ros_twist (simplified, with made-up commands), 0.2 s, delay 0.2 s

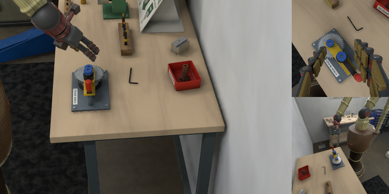R 482 -14 220, 49 34 -81, 56 -83 -1, 60. Camera 69 -1293 1181, 34 67 -66, 90 -44 1

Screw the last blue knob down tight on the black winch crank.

finished: true
